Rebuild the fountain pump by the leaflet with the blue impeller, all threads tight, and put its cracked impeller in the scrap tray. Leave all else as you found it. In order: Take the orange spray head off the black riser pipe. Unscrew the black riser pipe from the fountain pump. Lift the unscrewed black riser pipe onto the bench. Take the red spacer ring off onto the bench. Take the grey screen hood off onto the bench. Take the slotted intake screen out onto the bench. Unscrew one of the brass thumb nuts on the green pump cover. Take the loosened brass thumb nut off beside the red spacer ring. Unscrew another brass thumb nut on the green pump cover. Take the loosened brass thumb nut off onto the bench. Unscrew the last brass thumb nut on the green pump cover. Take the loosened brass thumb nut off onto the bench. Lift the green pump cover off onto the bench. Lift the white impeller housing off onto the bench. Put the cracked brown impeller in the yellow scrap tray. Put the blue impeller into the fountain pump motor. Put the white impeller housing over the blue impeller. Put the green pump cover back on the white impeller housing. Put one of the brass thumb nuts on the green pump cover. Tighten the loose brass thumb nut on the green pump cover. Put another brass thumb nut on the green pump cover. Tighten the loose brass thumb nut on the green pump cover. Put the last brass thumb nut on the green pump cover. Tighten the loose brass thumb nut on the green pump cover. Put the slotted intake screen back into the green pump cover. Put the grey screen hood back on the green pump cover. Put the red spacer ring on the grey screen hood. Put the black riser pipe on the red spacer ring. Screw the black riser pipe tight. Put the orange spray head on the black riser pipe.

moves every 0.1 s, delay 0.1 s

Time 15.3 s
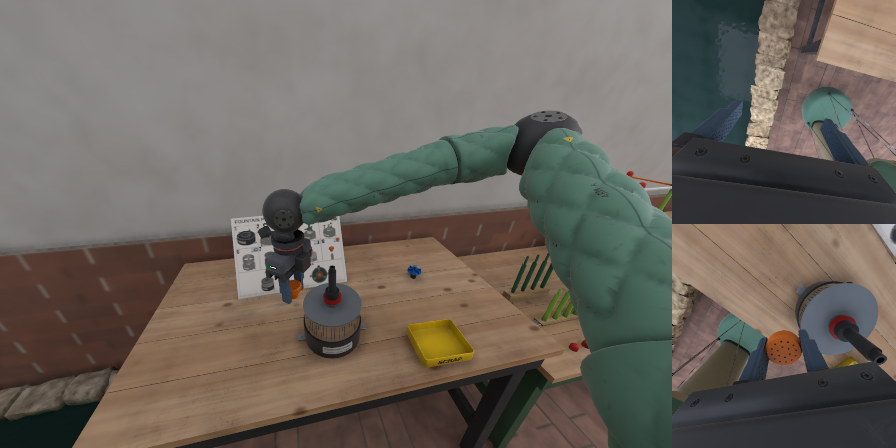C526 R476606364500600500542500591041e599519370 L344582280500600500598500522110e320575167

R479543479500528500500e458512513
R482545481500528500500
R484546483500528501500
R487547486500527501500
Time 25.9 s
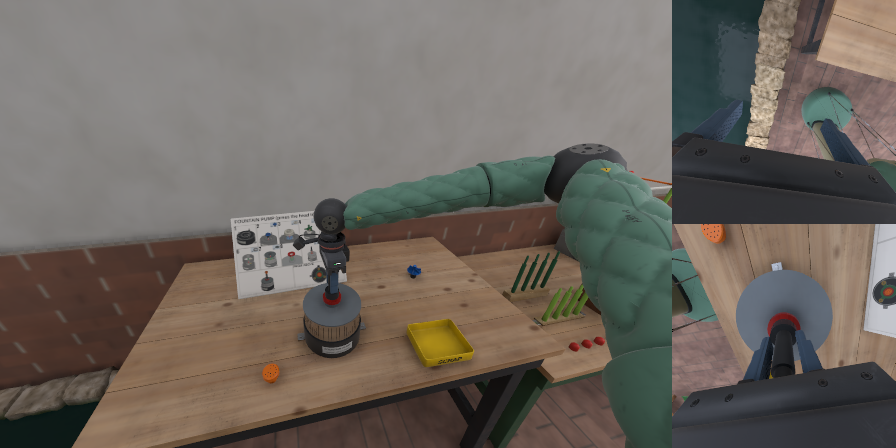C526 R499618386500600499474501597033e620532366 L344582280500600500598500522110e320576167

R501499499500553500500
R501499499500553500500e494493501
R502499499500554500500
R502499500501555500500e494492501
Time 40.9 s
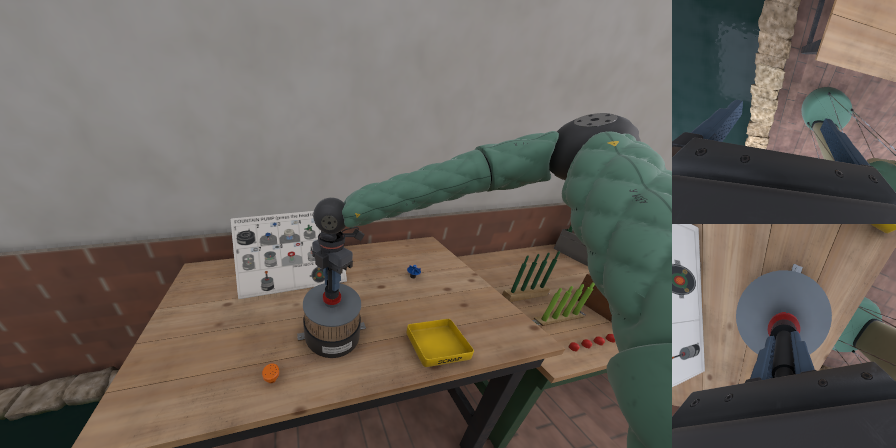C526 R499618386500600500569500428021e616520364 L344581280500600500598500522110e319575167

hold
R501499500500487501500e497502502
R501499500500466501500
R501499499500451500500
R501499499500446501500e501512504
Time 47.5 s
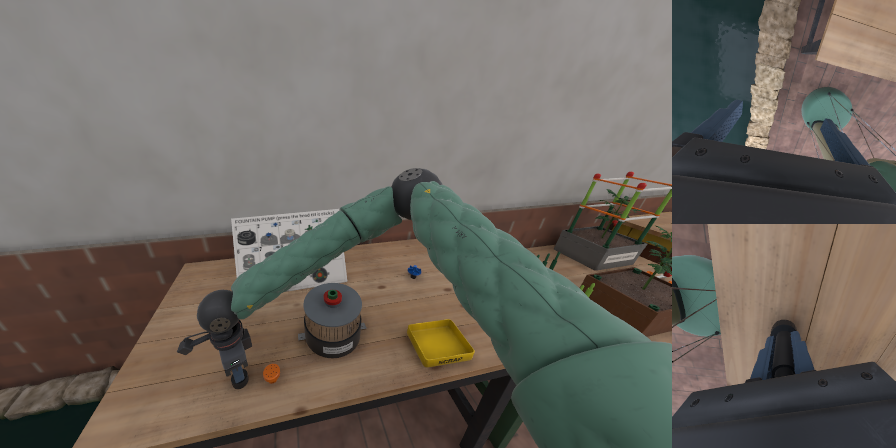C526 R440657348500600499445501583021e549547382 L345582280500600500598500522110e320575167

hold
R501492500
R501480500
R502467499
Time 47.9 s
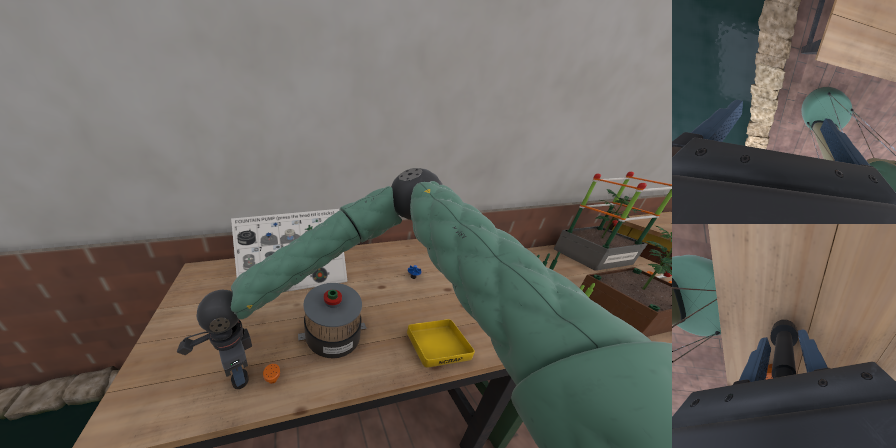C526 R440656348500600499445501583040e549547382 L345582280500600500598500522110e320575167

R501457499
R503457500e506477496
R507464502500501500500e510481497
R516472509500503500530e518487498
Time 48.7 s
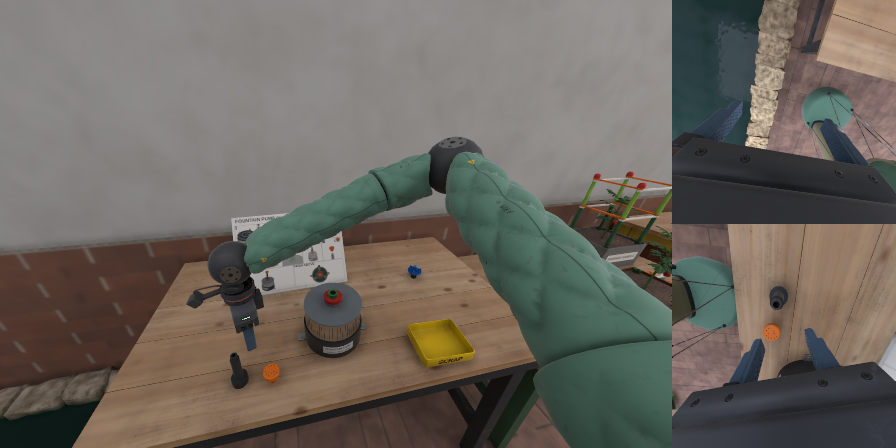C526 R451629355500600500451500587068e568530379 L345581280500600500598500522110e320575167

R541487524500508500500e542498494
R541488525500508500500e541498492
R543490526500508499500e541499491
R543491526500508499500e540501490
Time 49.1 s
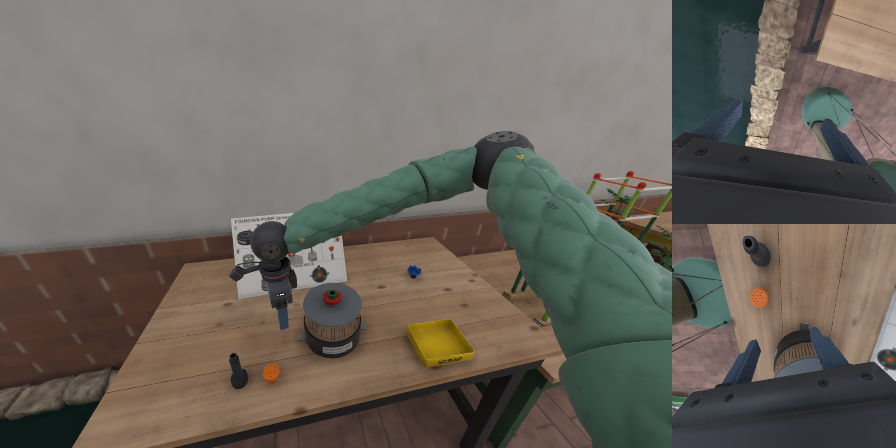C526 R469623366499600500462500592070e589527375 L344582280500600500598500522110e320575167

R543492526500509500500e539502489
R544495526500508500500e538503488
R544499526500507500500e534506488
R536504521500506500500
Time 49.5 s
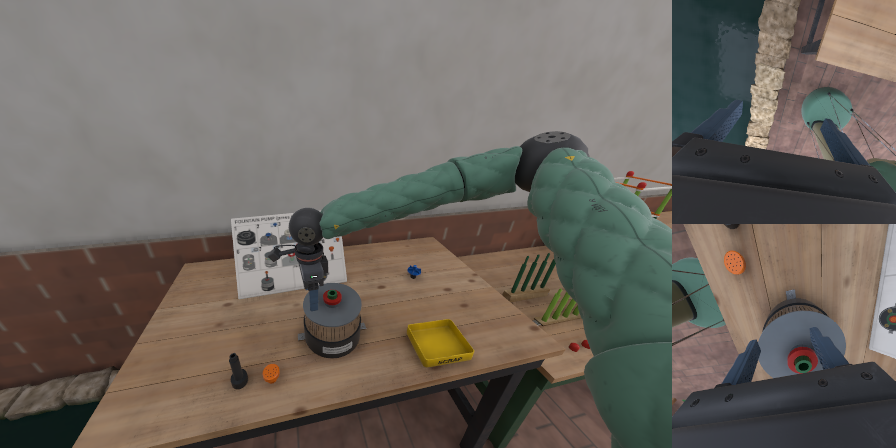C526 R488621378499600500474500597070e608528370 L344582280500600500598500522110e320575167

R526510515
R514514508
R506514503
R502510500
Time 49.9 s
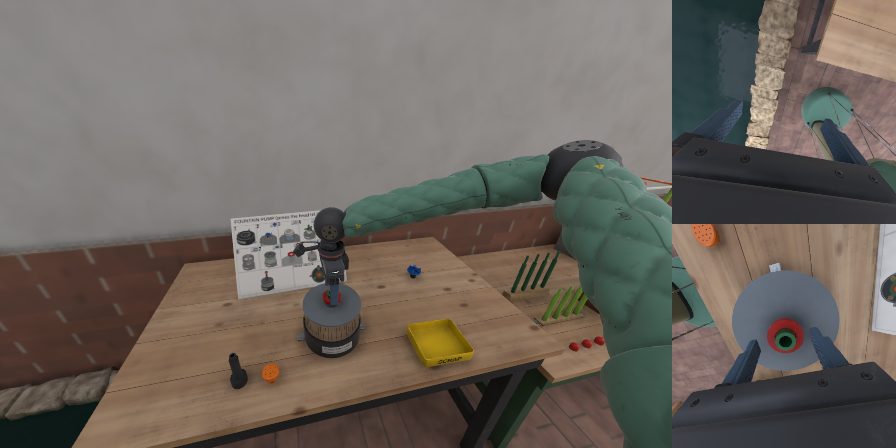C526 R499625386499600499479501598070e618531366 L344581280500600500598500522110e319575167

R501504499
hold
R501499499
hold
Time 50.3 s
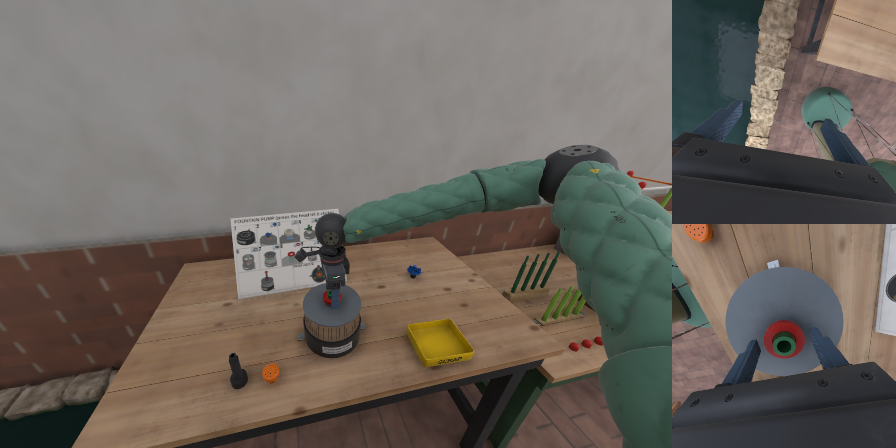C526 R499628386500600499479500598070e618533367 L344581280500600500598500522110e320576167

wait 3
R501499500500500500460
R501499499500500500460
R501498499500500500460
R502498499500500500460
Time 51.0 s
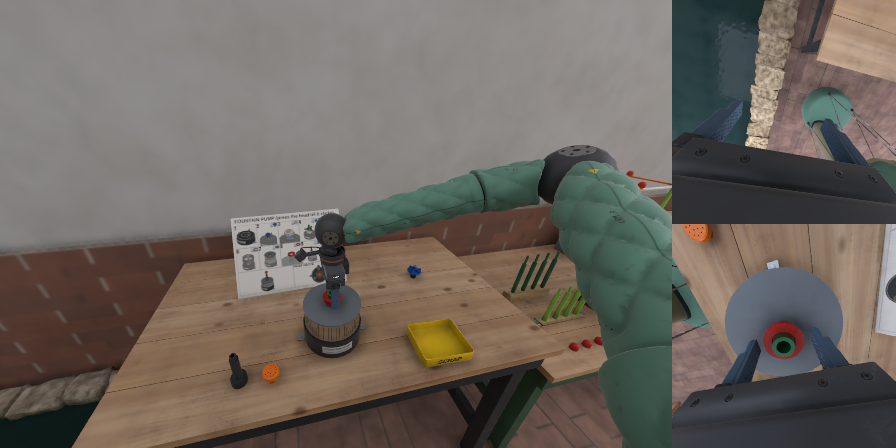C526 R499628386500600499479501598069e618533367 L344582280500600500598500522110e320575167

R502499499500500500490
R501499499500500500490
R501497500500500500490
R501490500
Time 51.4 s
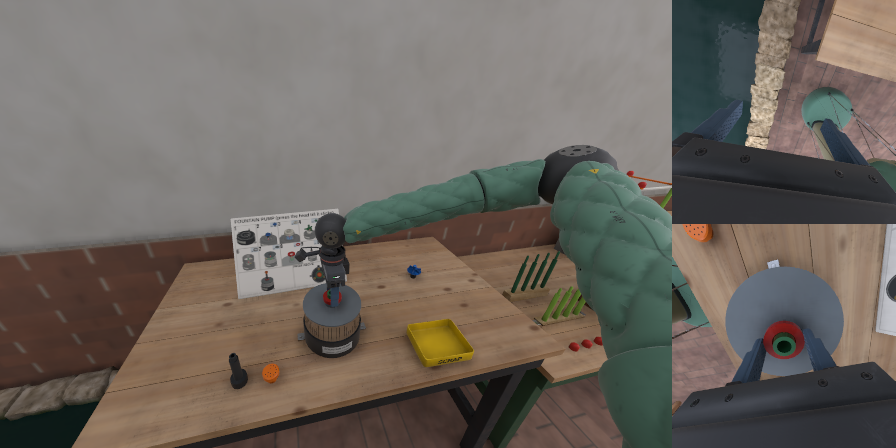C526 R499628386500600499479501598053e618533367 L344581280500600500598500522110e320575167

R502483499e497492499
R505479500e501490497
R510481502e506493495
R525491507e517501491
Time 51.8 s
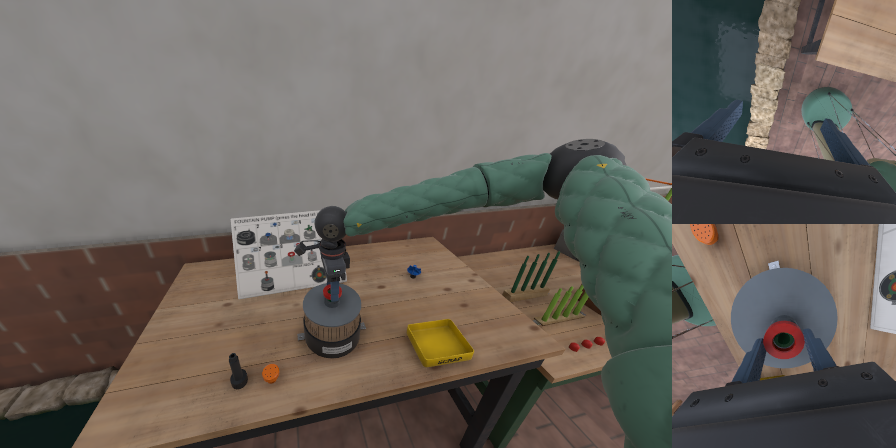C526 R500622386500600499479501598053e619530366 L344582280500600500598500522110e320576167

R538501511e528508487
R545509514e532512485
R547513514e530515485
R546516514e528515485
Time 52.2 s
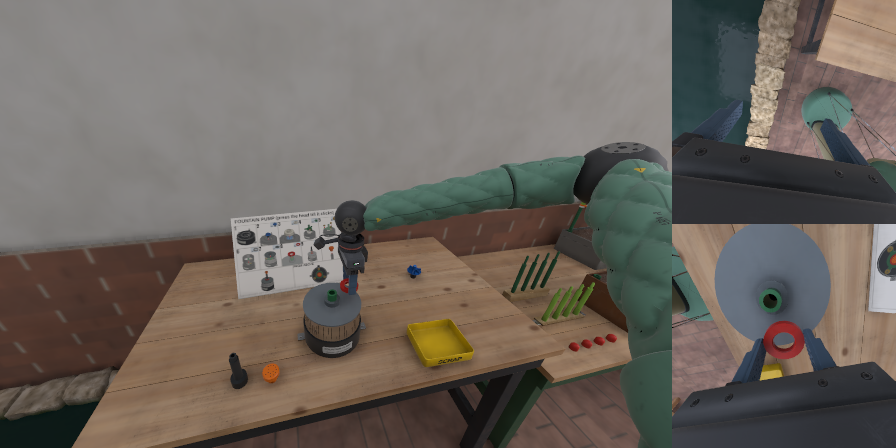C526 R514622391500600499479501598053e632532359 L344581280500600500598500522110e319575167

R545517514e528515484
R545519514e526515484
R545521514e524514484
R544521513
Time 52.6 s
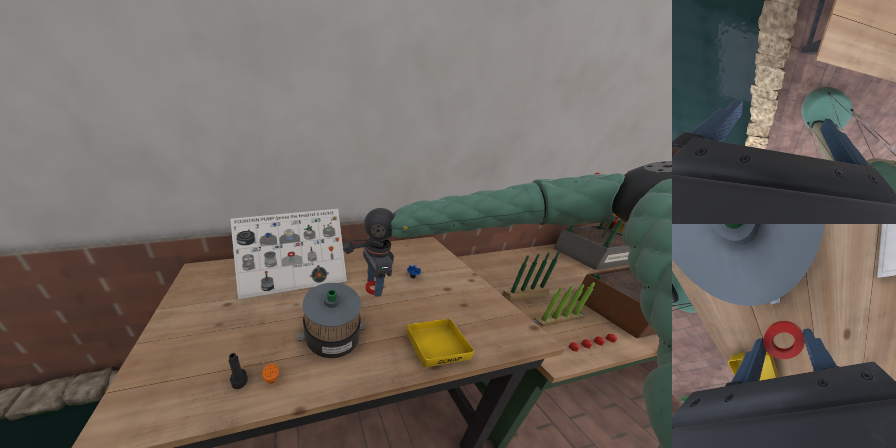C526 R531629397500600499479501598053e646538351 L344582280500600500598500522110e319576167

R544523513
R542525513
R541527513e514514489
R539529512e511512491
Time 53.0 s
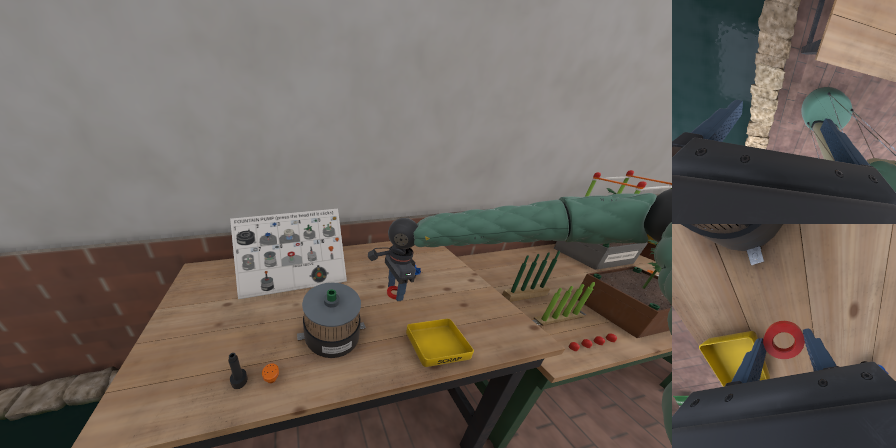C526 R550639403500600499479501598053e656545343 L344581280500600500598500522110e319576167

R535531511e509513493
R527534508e504518498
R518535504e503526500
R508526502
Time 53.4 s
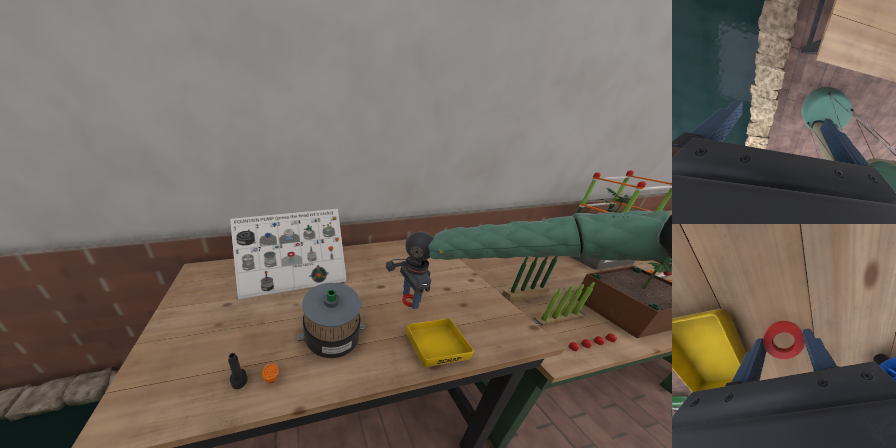C526 R567655409500600499479501598053e660552339 L343581280500600500598500522110e319576167

R502515500
R501507499
hold
hold
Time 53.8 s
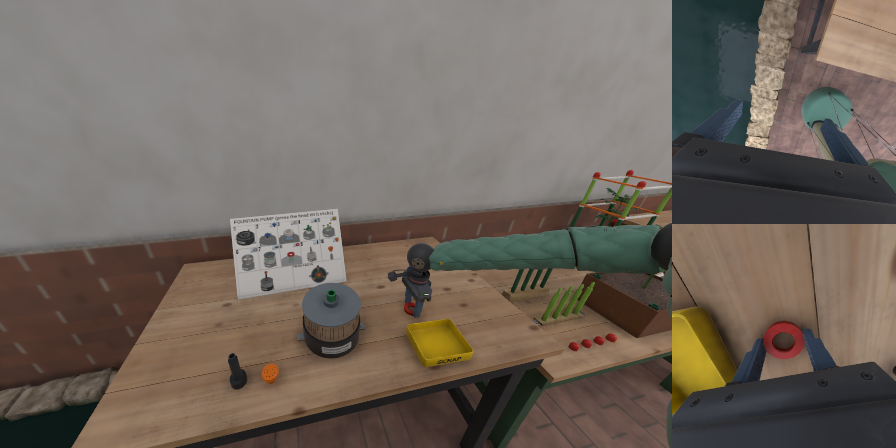C526 R569664409500600499479501598053e661558339 L343582280500600500598500522110e319576167

hold
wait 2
R500499500
hold
R500499500
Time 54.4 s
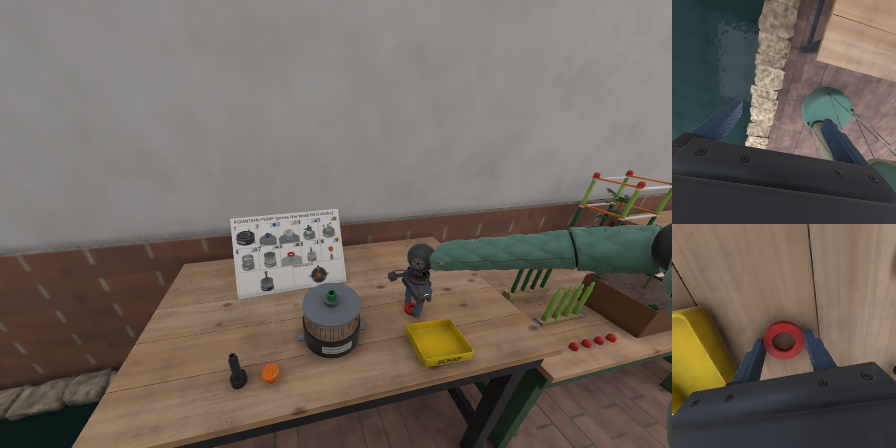C526 R569664409500600499479501598053e661558339 L343582280500600500598500522110e319576167

hold
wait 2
R501499499500500500517
hold
hold
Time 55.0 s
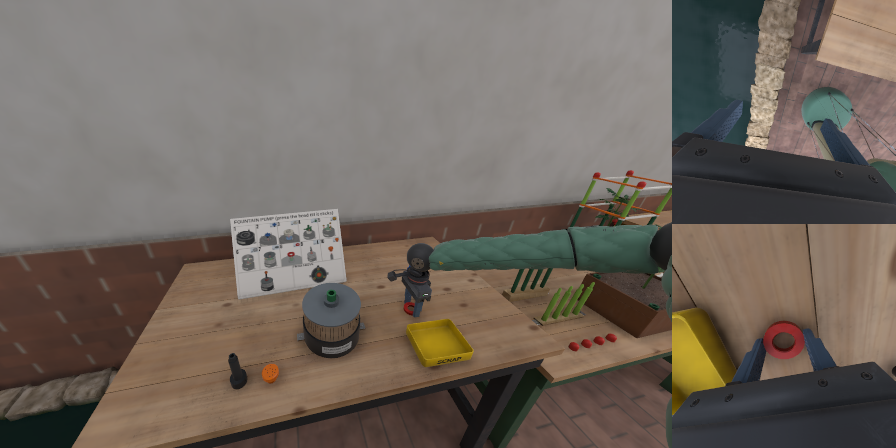C526 R568664409500600499479501598053e660558340 L343582280500600500598500522110e319576167

hold
R500492499
R499479499
R492467497501500500494
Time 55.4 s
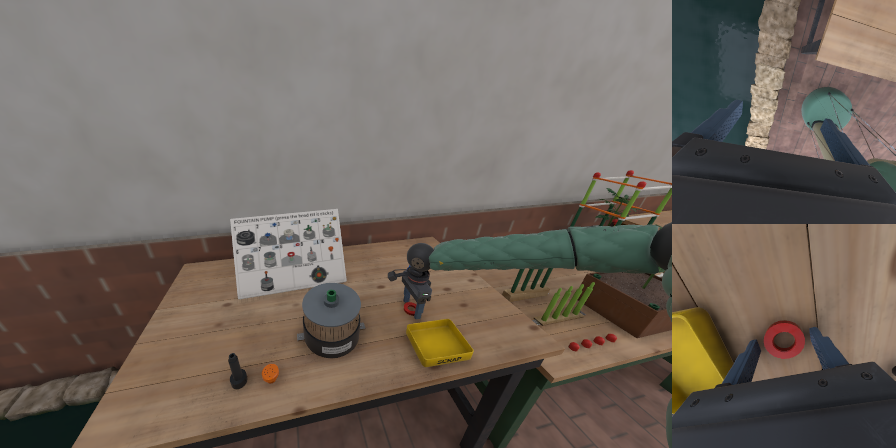C526 R568663409500600499479501598070e661557339 L343582280500600500598500522110e319576167

R482459493
R472458489e490484509
R466462488e485483514
R462468487e482485517
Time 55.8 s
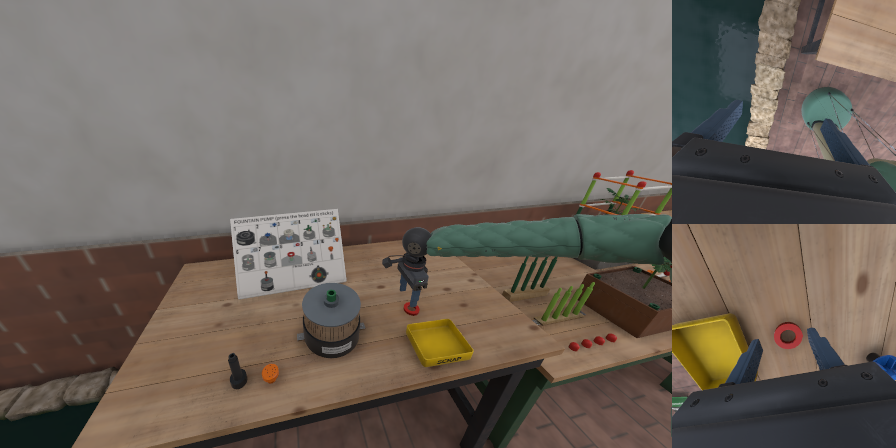C526 R560646407500600500479500598064e660552339 L343581280500600500598500522110e319576167

R458470485e478486520
R457473485e475487522
R457476485e474487522
R456478484e470486523
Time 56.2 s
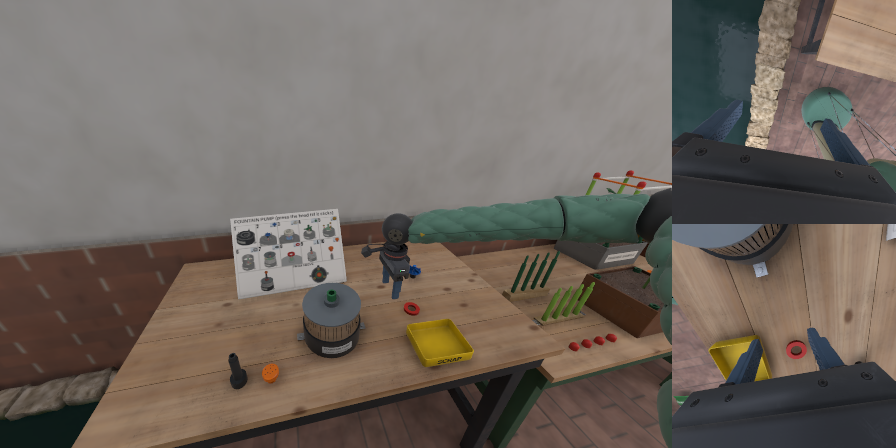C526 R542633401500600500479500598064e652545347 L343582280500600500598500522110e319575167

R456479484e468486523
R453481483e463487525
R453485484e461489525
R453489483e461491524
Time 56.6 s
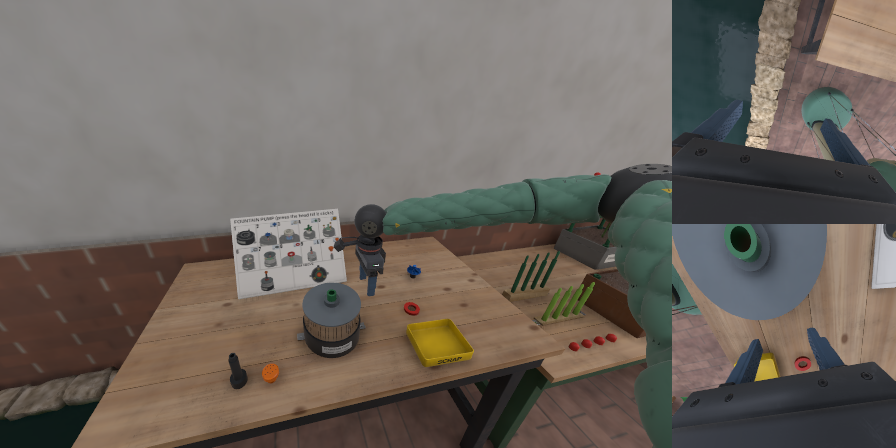C526 R522625394501600500479500598064e639539356 L344581280500600500598500522110e319575167

R454495484e458494524
R460504486e461500522
R474515490e473506516
R488520495e483510511
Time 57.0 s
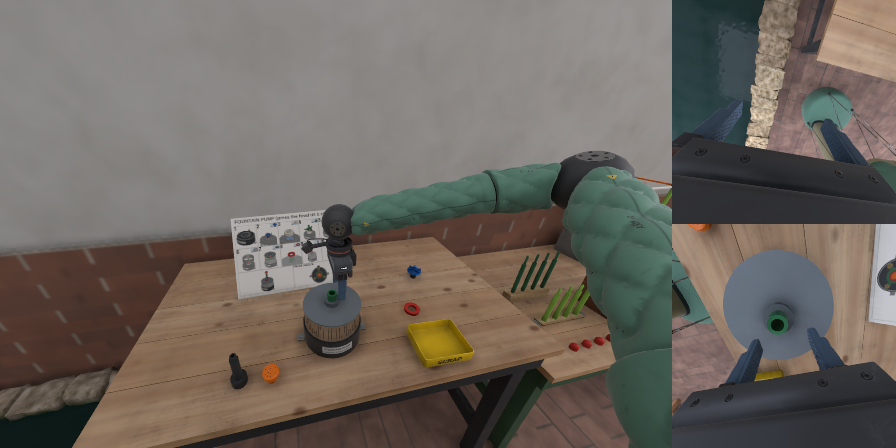C526 R502623387501600500479500598064e622535366 L344582280500600500598500522110e320575167

R497517498
R501511498
R502505499
hold
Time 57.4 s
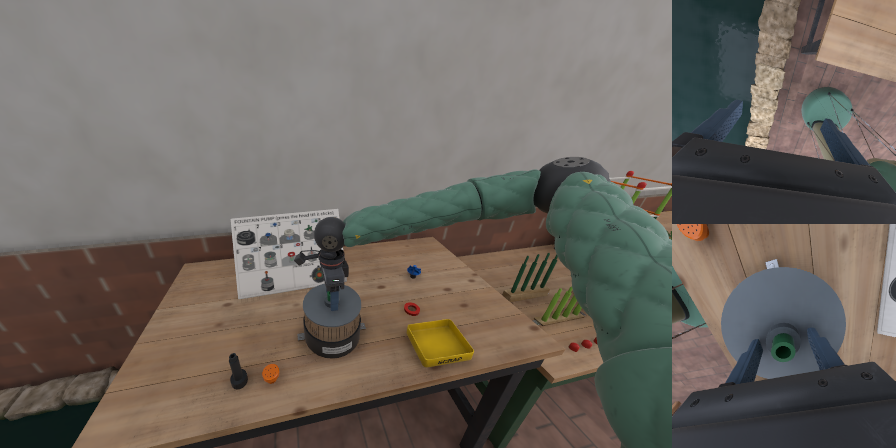C526 R499631386500600500479500598064e618539368 L344582280500600500598500522110e320575167

hold
hold
hold
hold
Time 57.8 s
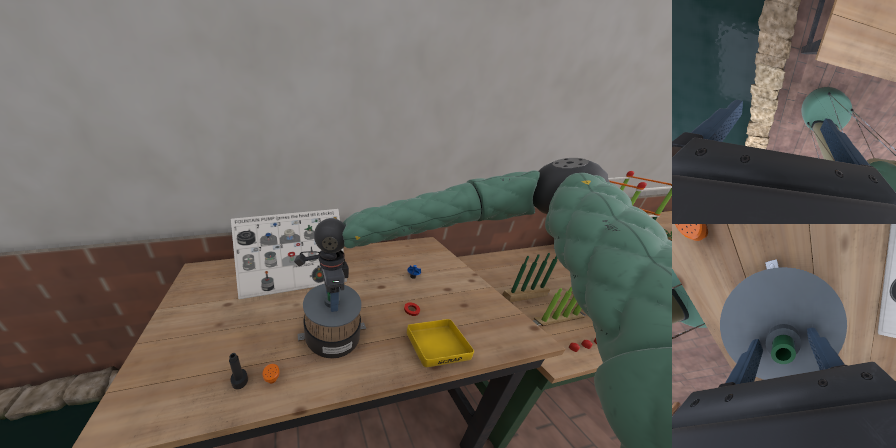C526 R499631386500600500479500598064e619539368 L344582280500600500598500522110e320576167

hold
hold
R502499499
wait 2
R501498499
hold
R501499499500500500460
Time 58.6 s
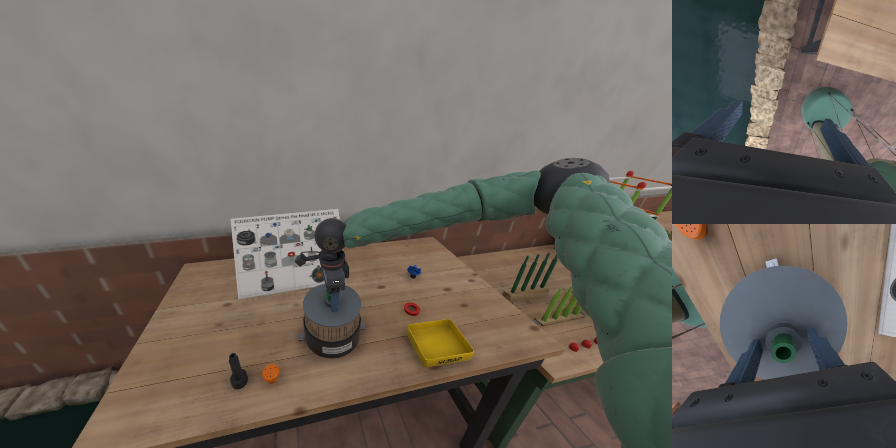C526 R499631386500600500479500598064e619539368 L344582280500600500598500522110e320576167

R501499499500500500460
R501499499500500500460
R501499499500500501460
R501499499500500501490
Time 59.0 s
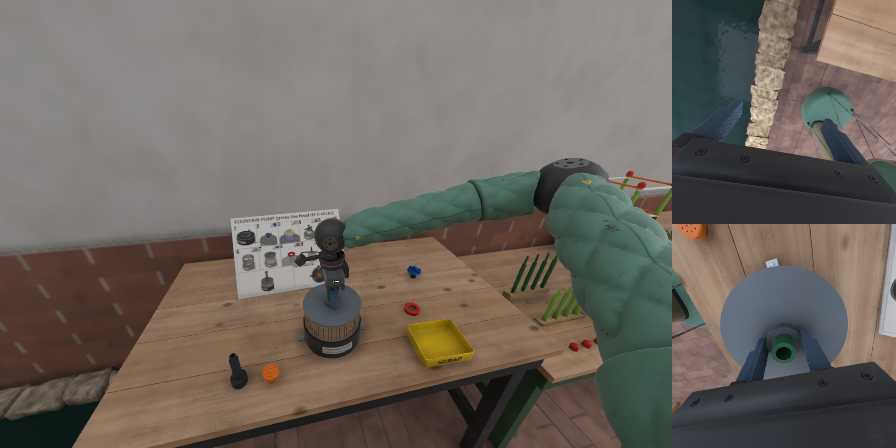C526 R499631386500600500479500598045e619539368 L344582280500600500598500522110e320576167

R501499499500500500490
R501494500500501500490
R501485500
R502475499
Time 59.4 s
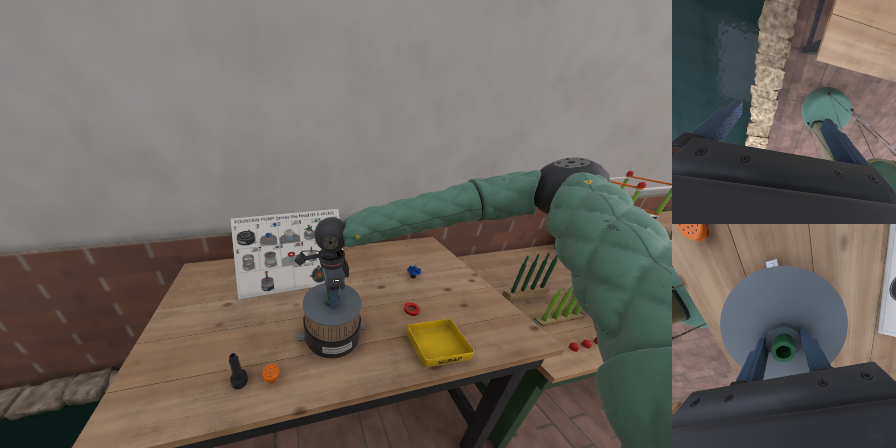C526 R499630386500600500480500598045e619539368 L344582280500600500598500522110e320575167

R501468499e499485497
R507470501
R519480504
R533493507
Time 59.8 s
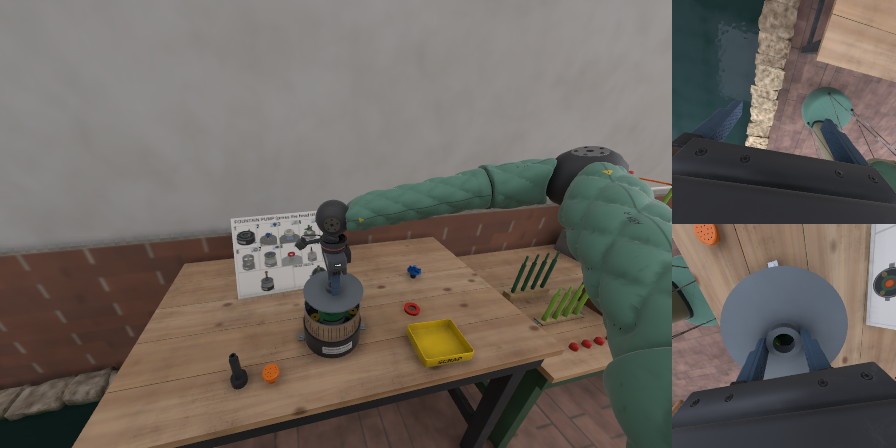C526 R501618386500600500480500598045e622533366 L344582280500600500598500522110e320576167

R545500511e534507482
R551505512e537509479
R553508512e536512478
R552510512e533512478
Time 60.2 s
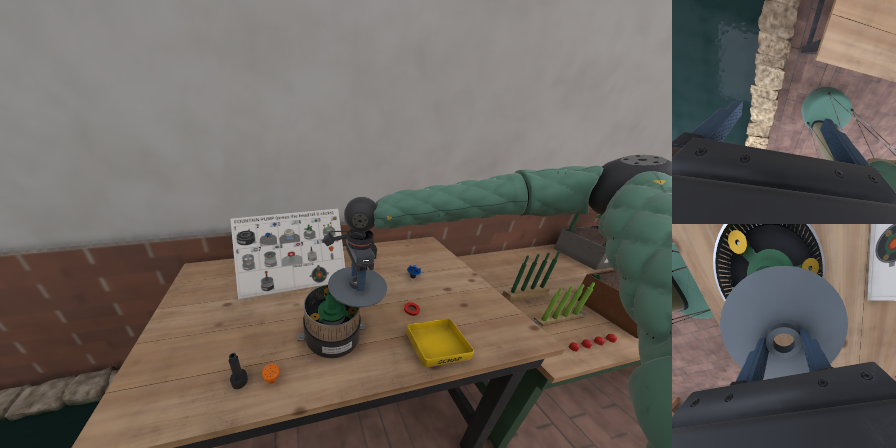C526 R520619391499600500480500598045e636536357 L344581280500600500598500522110e319575167

R551511512e531514478
R550511512e530513477
R551512512e529513476
R551512512e526514477
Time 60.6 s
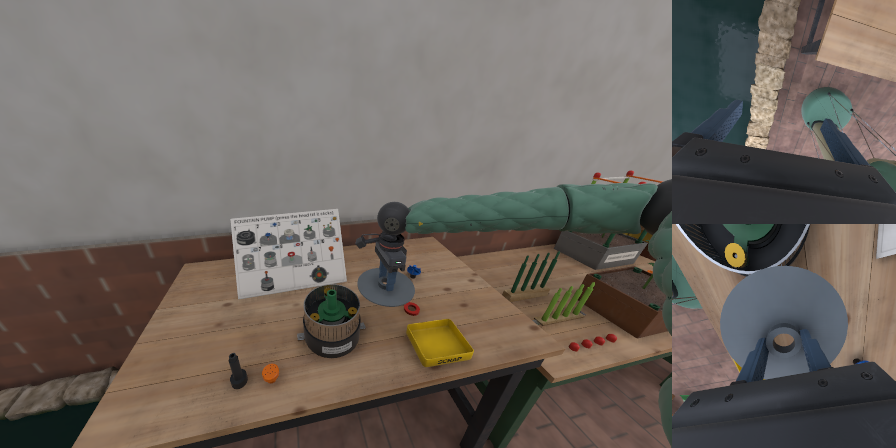C526 R542625397500600500480500598045e652541346 L344582280500600500598500522110e319575167

R550513512e523513478
R550514512e520512479
R549514511e519512479
R550514512e518511479
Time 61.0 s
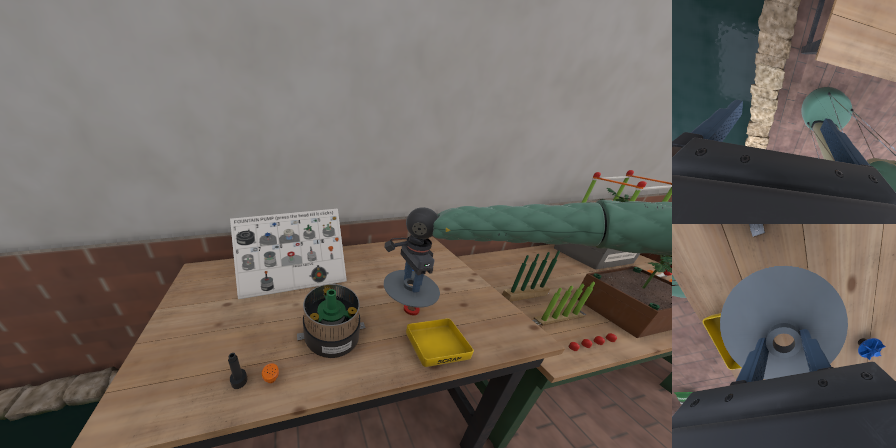C526 R564631403500600499480501598045e664547334 L343581280500600500598500522110e319576167

R550515512
R550517512
R549518511
R548518511e510508486
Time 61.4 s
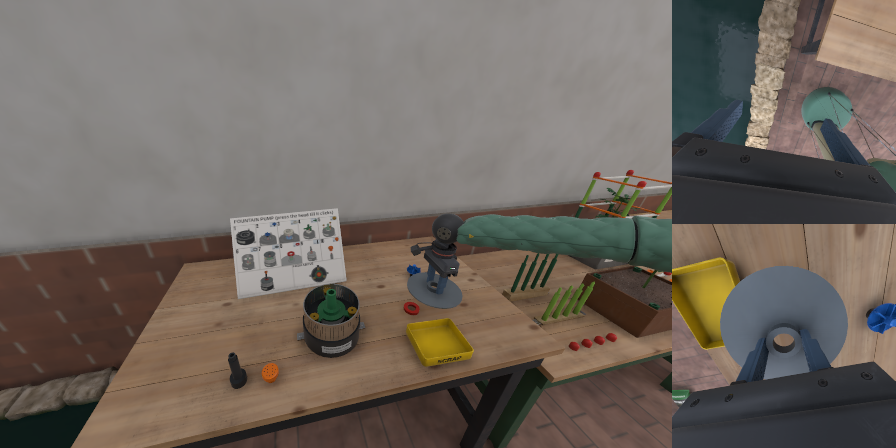C526 R583638408500600499480500598045e672553324 L343581281500600500598500522110e319575167

R548519512e509506487
R544521511e506506491
R537523508
R524522505
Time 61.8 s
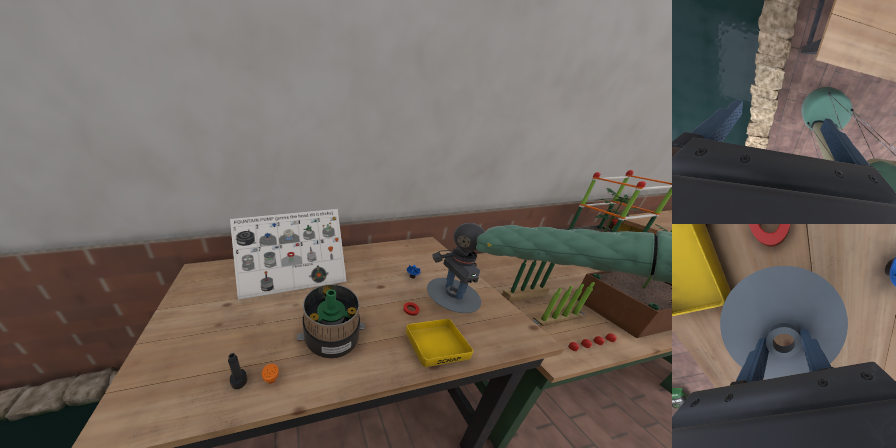C526 R604648414500600499480500598045e677557317 L343582281500600500598500522110e319576167

R511525502
R502523500
R499516499
R500509499
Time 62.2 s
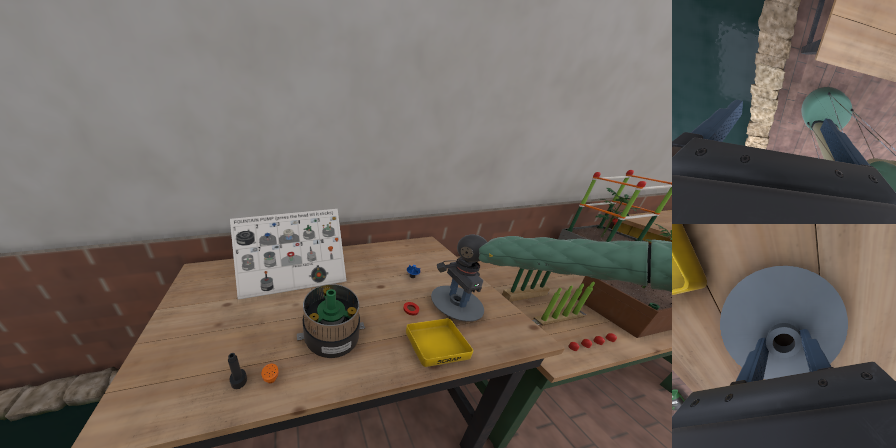C526 R610660415500600499480501598045e677560317 L343581281500600500598500522110e318575167

hold
hold
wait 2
R500500499500499500519
hold
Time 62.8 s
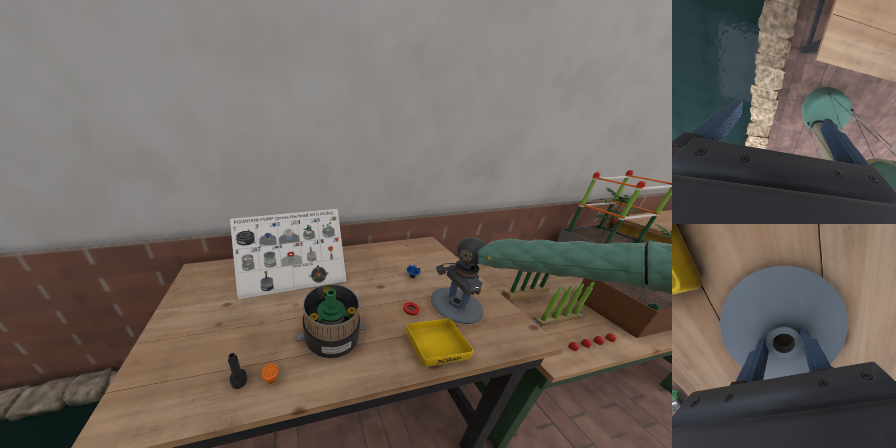C526 R610661415500600500480500598045e677560318 L343581281500600500598500522110e319575167

R500499499500500500500
R500499499
hold
hold
R500492499
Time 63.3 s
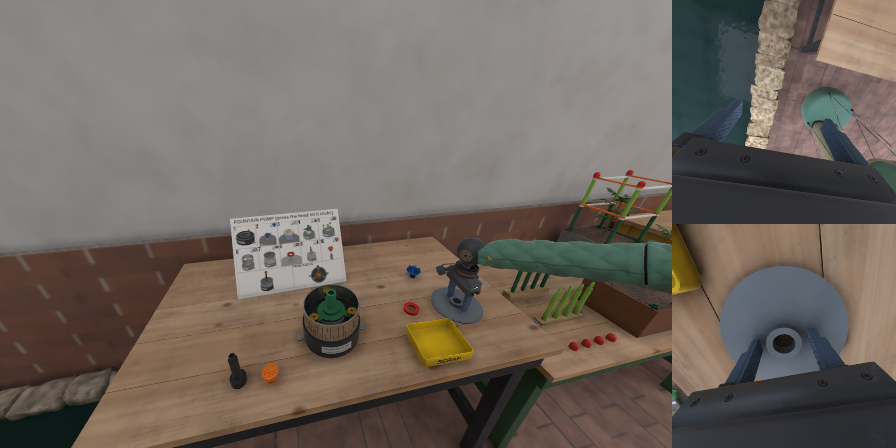C526 R610661415500600500479500598064e677560318 L343581281500600500598500522110e319575167

R499481499
R490472495
R476469488e499491501
R464471483500500500466e496489506
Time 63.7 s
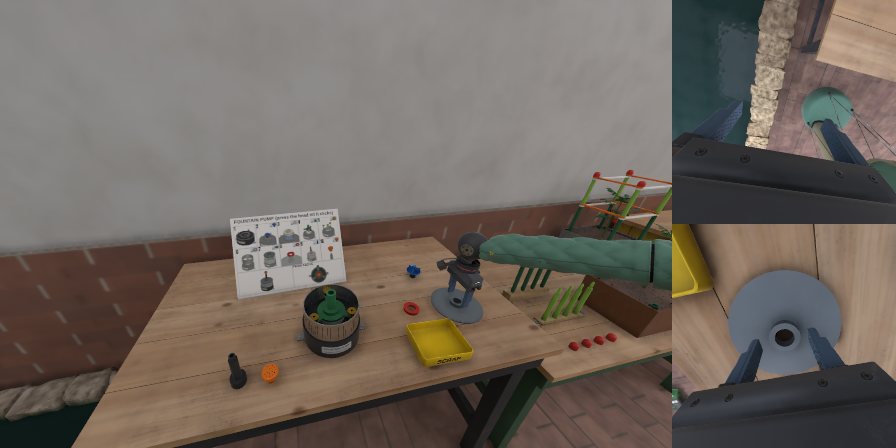C526 R608655414500600500479500598064e677559316 L343581281500600500598500522110e318575167

R458474480e492491512
R454477478e491491514
R454481478
R453483478
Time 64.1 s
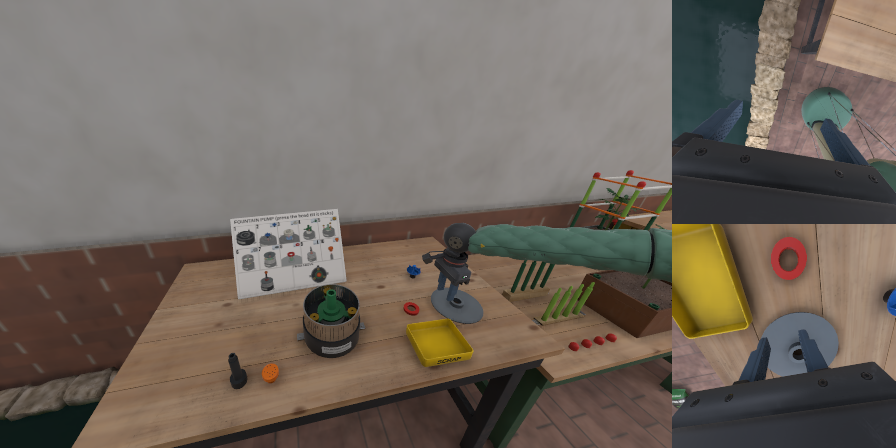C526 R593644407500600500479500598041e676555319 L343581281500600500598500522110e319575167

R453484478
R453485478e482488524
R452486478e480487526
R451486477e477489528
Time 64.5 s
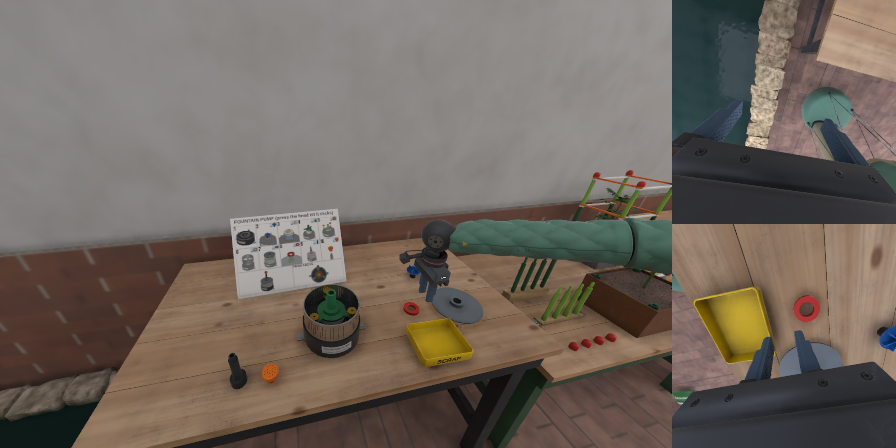C526 R570637397500600500479500598030e670552327 L343581281500600500598500522110e319575167

R453488477e476490528
R453488477e473488529
R453489477e470488530
R452490477e468489531
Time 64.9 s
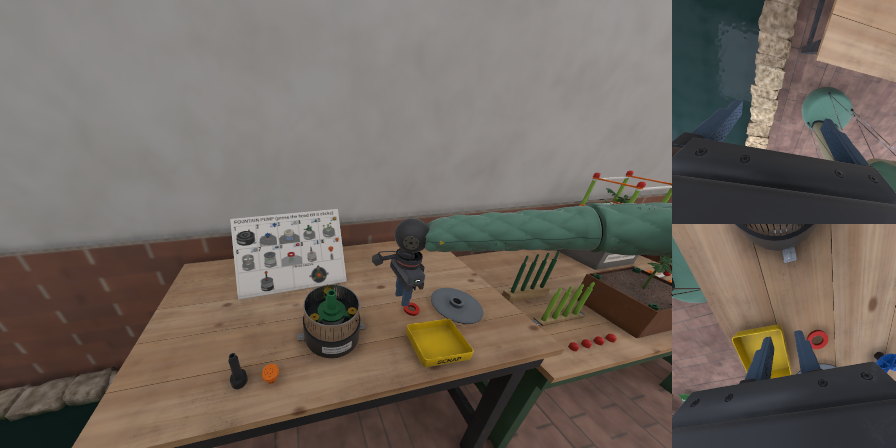C526 R551632388500600500479500598030e661546338 L343582281500600500598500522110e319576167

R451490477e465490532
R452492477e461489532
R453494478e459490531
R453495478e456493531
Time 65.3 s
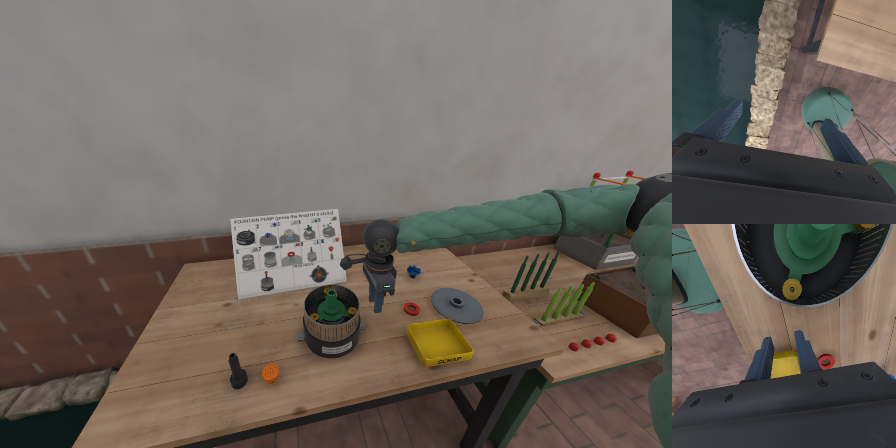C526 R526628377500600500479500598030e646541351 L343582281500600500598500522110e319575167

R455498478e455495529
R463501481e460497524
R476505487e473500516
R488505494
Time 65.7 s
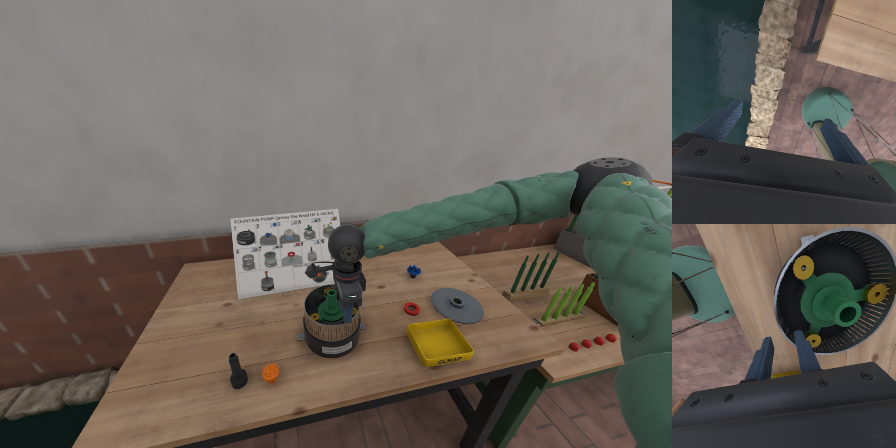C526 R508627368501600500479500598030e628538363 L344582280500600500598500522110e319575167

R496502497
hold
R501499499
hold
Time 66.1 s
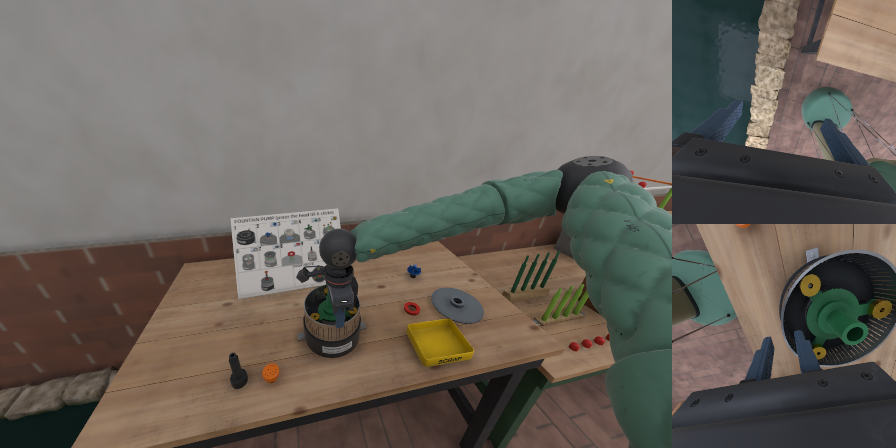C526 R503629366500600500479500598030e625538365 L344581280500600500598500522110e319575167

hold
hold
R502512499
R502524499
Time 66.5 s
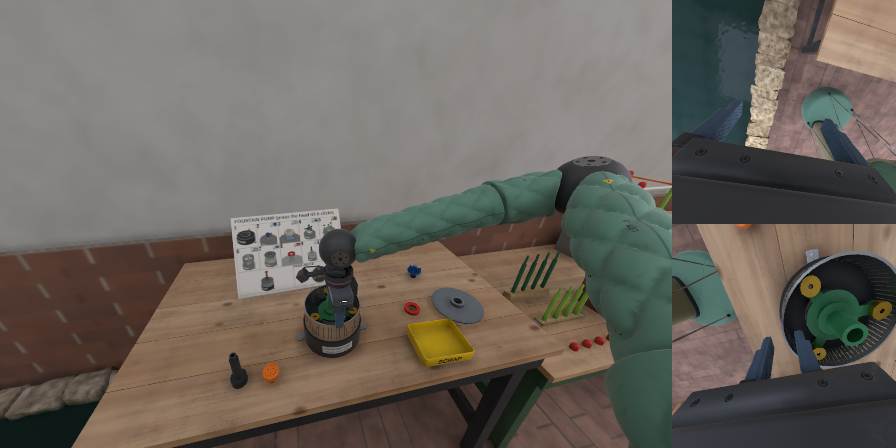C526 R503629366500600500479500598030e624538365 L344581280500600500598500522110e319575167

R501526499
R501519499
R501510499
R501503499
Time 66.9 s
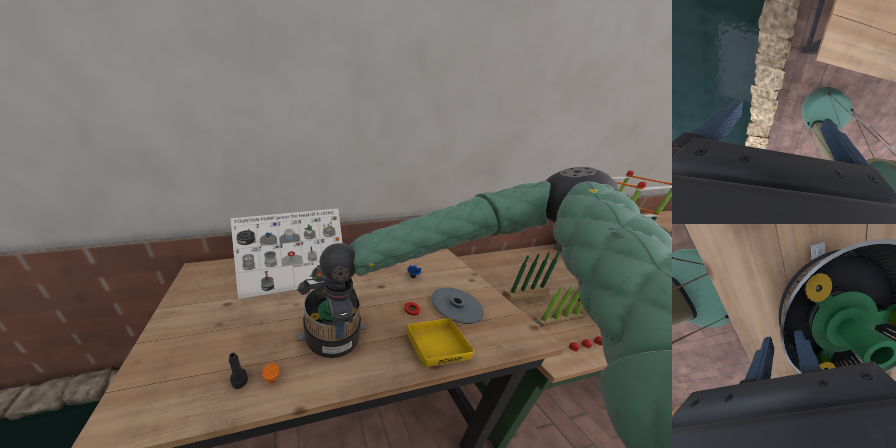C526 R503639366500600500479500598030e623544367 L344581280500600500598500522110e319575167

hold
hold
hold
R501499500500500500470
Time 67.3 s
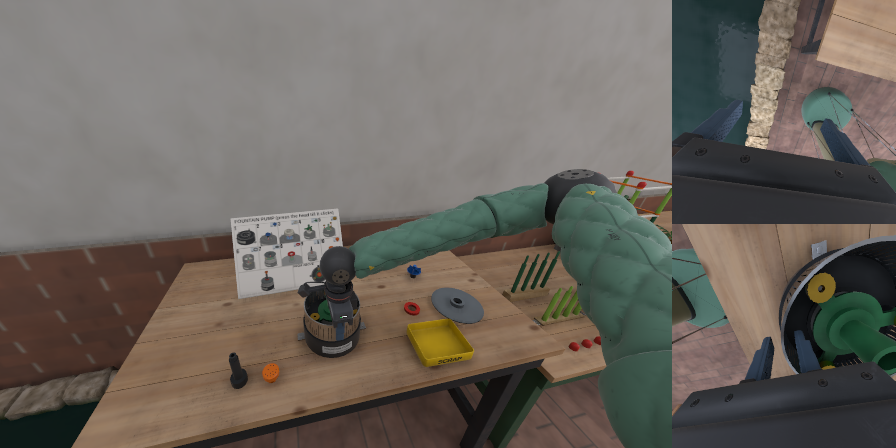C526 R503640366500600500479500598030e623544367 L344581280500600500598500522110e319575167

hold
R501499499
hold
R501498499
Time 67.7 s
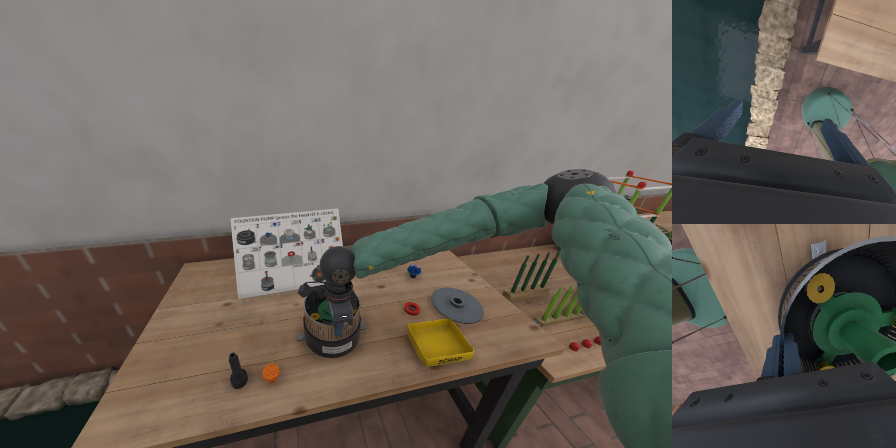C526 R503640366500600500479500598003e623544367 L344581280500600500598500522110e319575167

R501491499e496495501
R501481499e499488499
R501466499e502483496
R501455499e503481494
